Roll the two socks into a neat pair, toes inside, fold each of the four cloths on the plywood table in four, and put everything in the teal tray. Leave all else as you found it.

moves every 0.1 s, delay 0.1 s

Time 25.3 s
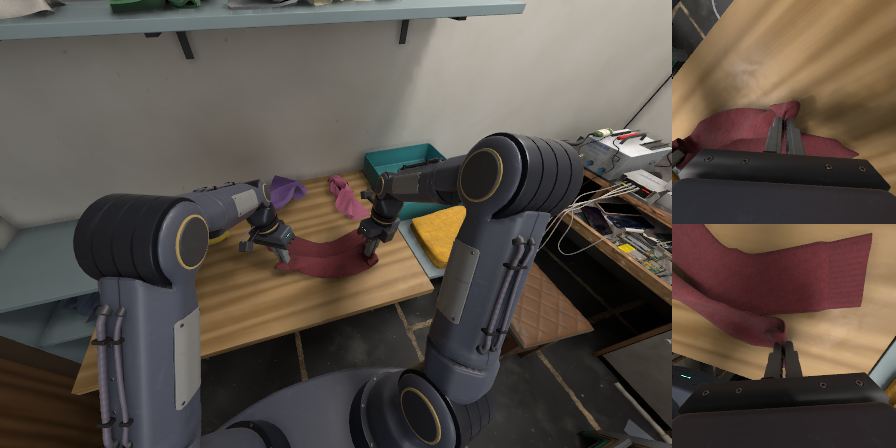C547 R522648359482598487581522555004e549541307 L461648352521597491410523537006e449549290

R497502515499500501500 L497502515500500498500
R497501515499500502500 L497502515500500498500
R497501515 L497502515499500498500
R497502514499500502500 L497502515
R496503515 L497503515499500498500
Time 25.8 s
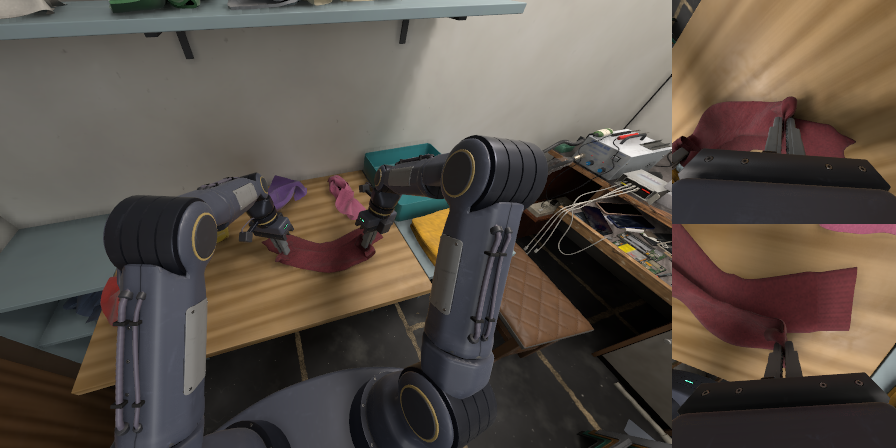C547 R521649368479597485580525555004e547546315 L459650361524596490411526536006e447557298

R497504515499500502500 L497504514
R497505515499500502500 L496504515499500497500
R497505514498500503500 L497505514499500497500
R497506514498500503500 L497507515499500497500
R497507514499500503500 L497507514499500497500
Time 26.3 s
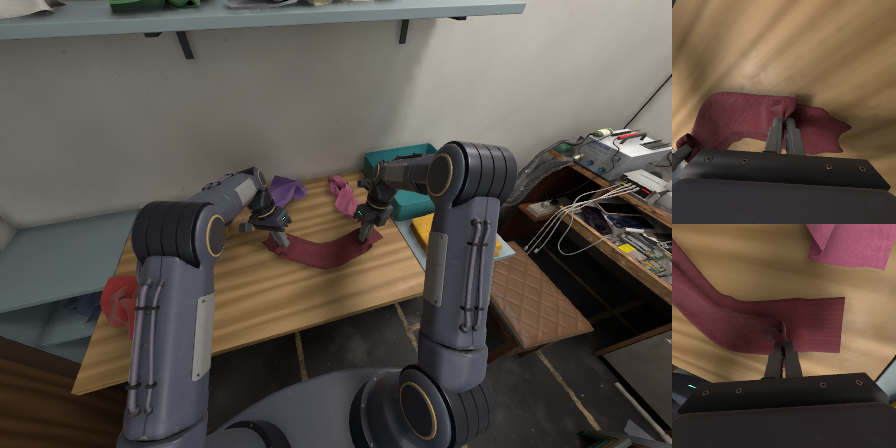C547 R519652375476595483578530554004e546551322 L458652369528595488412530536006e445564304

R497507513499500502500 L497507513499500497500
R498504508499500501500 L498504508
hold
R500499499
hold
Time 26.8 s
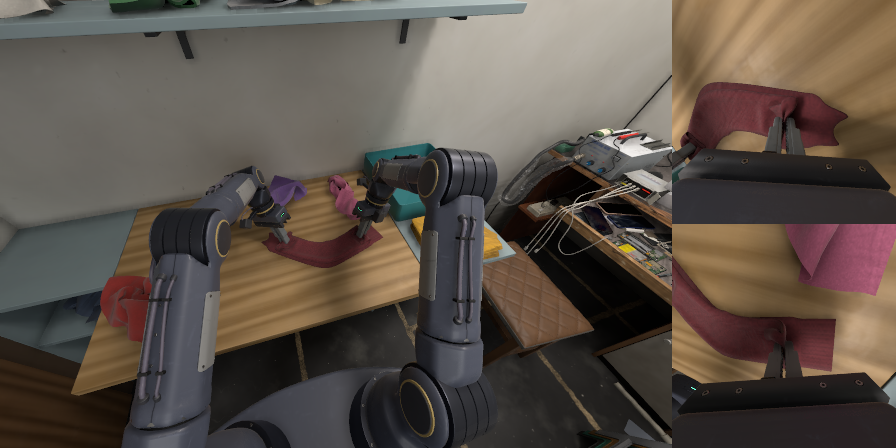C547 R518655381473594480577533554004e545557327 L457655374531594487413534536006e443572308

R500499499500500500510 L500500499500500500503
R500499499501500498505 L499499499501500502500
R500498500503500496511 L499498499502500504509
R500498499504500495500 L499497499503500506500
R500498499504500495518 L499498499503500506507
